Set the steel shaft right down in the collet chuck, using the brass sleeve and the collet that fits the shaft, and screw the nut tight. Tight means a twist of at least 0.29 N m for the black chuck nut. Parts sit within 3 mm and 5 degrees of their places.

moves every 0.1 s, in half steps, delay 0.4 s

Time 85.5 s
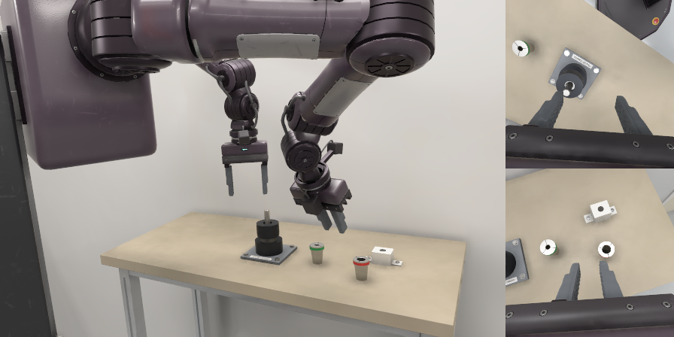C512 R540579466535586537573500432027e539488374 L490567506500600500400500500074e438458541

hold
hold
hold
hold
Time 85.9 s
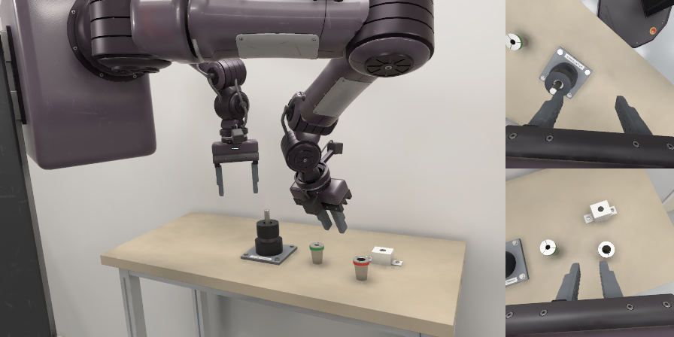C512 R540580466535586537573500432027e539488374 L487567504500600500400500494074e436458542

L498498499
hold
hold
hold
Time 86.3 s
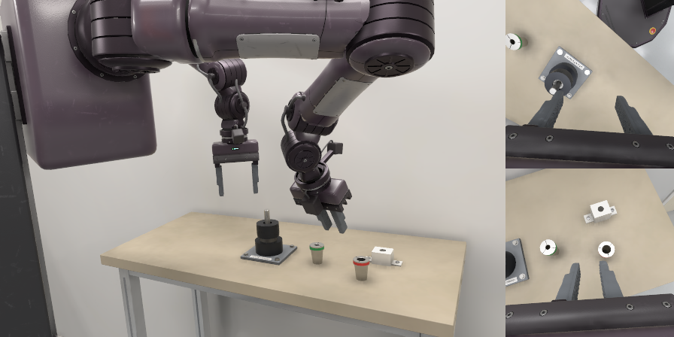C512 R540579466535586537573500432027e539488374 L487567504500600500400500494074e436458542

hold
hold
hold
hold
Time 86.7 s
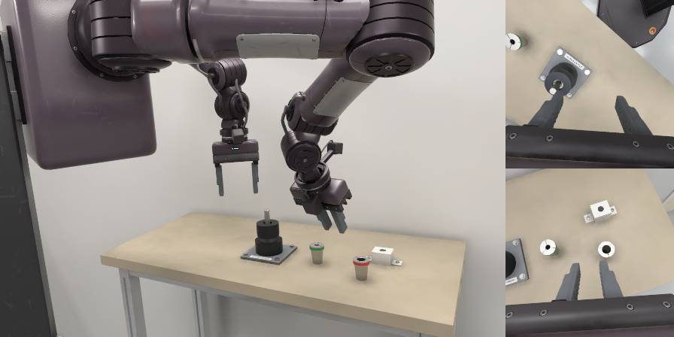C512 R540579466535586537573500432027e539488374 L487567505500600500400500494074e436458542

done
